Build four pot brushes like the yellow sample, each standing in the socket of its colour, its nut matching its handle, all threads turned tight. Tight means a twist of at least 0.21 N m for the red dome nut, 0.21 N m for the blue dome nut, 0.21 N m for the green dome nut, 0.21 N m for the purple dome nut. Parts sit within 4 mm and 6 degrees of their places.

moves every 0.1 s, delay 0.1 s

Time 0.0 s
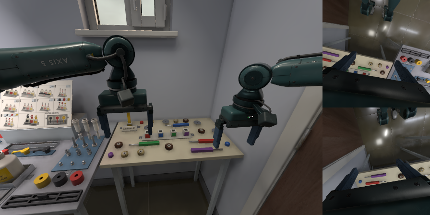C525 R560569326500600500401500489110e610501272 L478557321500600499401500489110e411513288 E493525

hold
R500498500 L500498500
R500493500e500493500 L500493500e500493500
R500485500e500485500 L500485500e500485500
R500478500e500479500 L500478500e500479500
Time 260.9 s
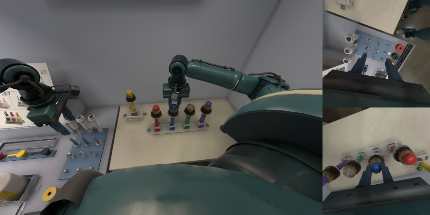C547 R516608348501600500400501507027e586562324 L416594311501600500518500402054e382524245 E469547

R499500500500561500500
R500500501500561500500
R500500500501562501500
R500500500501559501500e501501499
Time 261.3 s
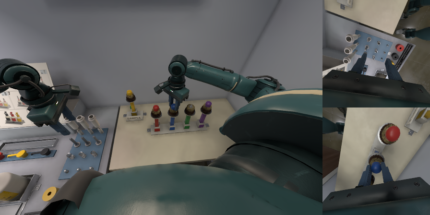C547 R516608348501600499443502582027e585565324 L416594311501600500518500402054e382524245 E469547

R500500500501550500500
R500500501500537500500
R500500501500521500500
hold
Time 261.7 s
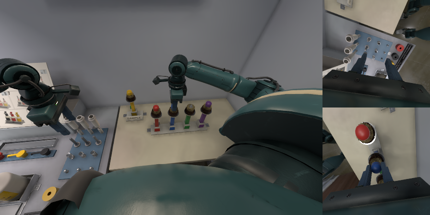C547 R516608348501600499505501600027e585565324 L416593311501600500518500402054e382524245 E469547

R500500500501501500500
hold
R500500500501498500510
R500500501500487500500
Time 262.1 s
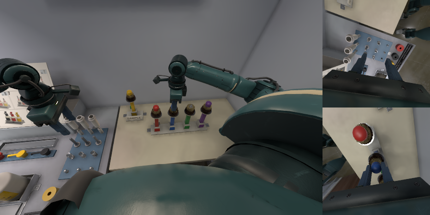C547 R516608348501600499507501600027e585566324 L416593311501600500518500402054e382524245 E469547

R500500501500474500500
R500500500501461500500
R500500500501451500500
R500500500500445500500
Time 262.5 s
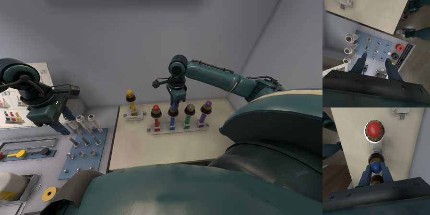C547 R516608348501600500464501593027e585565324 L416593311501600500518500402054e382524245 E469547

R500500500500445500500
R500500500500444500500
R500500500500445500500
R500500500500445500500
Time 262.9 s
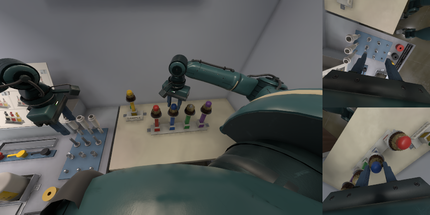C547 R516608348501600499407501538037e585563324 L416593311501600500518500402054e382524245 E469547

R500500500500445500500
R500500500500444500500
R500500500500444500500e500493502
R500500500500445499500
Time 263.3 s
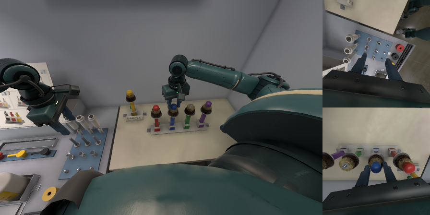C547 R516608348501600499409500458037e586562324 L416593311501600500518500402054e382524245 E469547

R500500500500445500500
R500500500500444500500
R500500500500447500500
R500500500500455500500
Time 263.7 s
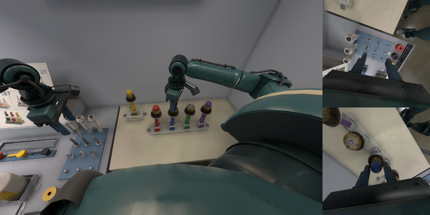C547 R516608349501600499467500405037e586560325 L416594311501600500518500402054e382524245 E469547

R500500500500468500480
R500500500500494500500
R500500500500520500500
R500500500500542500500
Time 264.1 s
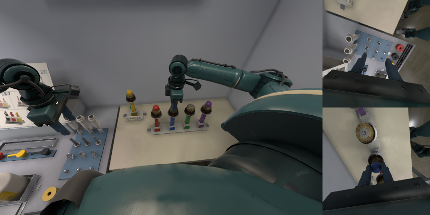C547 R516608349501600499496499400028e586559325 L416594311501600500518500402054e382524245 E469547

R500500500500555500500
R500500500500559500500e500501500
R500500500500560500500
R500500500500560500500
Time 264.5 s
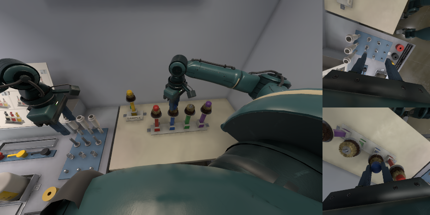C547 R516608349501600500426500433027e586560325 L416594311501600500518500402054e382524245 E469547

R500500500500559500500
R500500500500559500500
R500500500500560501500
R500500500500560501500
